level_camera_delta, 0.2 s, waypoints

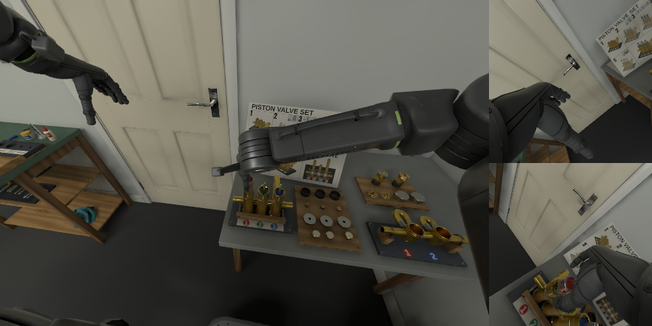R -1 368 330, 0 100 1, -15 0 99, 40, tips 13 3 104, 12 76 105, 5 36 61, -8 34 55, -18 33 50. L -302 174 362, 0 100 0, -15 0 -99, 81, tips 13 10 103, 18 -89 104, 3 -90 105, -11 -90 102, -24 -88 86. Base. Camera 560, 0 68 73, 100 0 0

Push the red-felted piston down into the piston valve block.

R498516503500521500501t500500500i500500500m500500502r500500502l500500500 L499501501500500500500
